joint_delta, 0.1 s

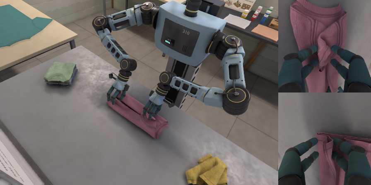R joints 69 45 -97 121 -145 75 86, 463 -125 30, 50 0 -86, -86 0 -50, 28, tips 18 -22 131, 19 22 131, -19 23 131, -19 -22 131. L joints 77 37 -108 128 -145 82 101, 407 84 36, 50 0 -86, 86 0 50, 28, tips 18 22 131, 19 -22 131, -19 -22 131, -19 22 131. Torso joints 679. Base. Camera 888 328 787, -56 -38 -74, -64 77 9

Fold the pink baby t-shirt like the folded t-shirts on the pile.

R507508506517515511498500t500500500i500500500m500499500r500500500 L506503507515515512499499t500500500i500500500m500499500r500500500 B500500500
